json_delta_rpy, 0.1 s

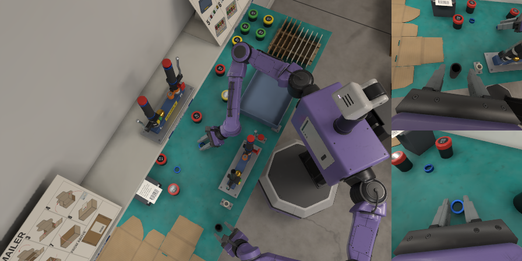R 533 -275 22, 76 -10 -64, -13 -99 0, 32. L 609 149 132, 28 -65 -71, -92 -39 0, 54. Base. Camera 605 214 1556, -4 -35 -94, -92 39 -10

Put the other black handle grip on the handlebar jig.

{"right": {"position": {"x": 0.1, "y": -0.1, "z": 3.8}, "grip": 0.00}}
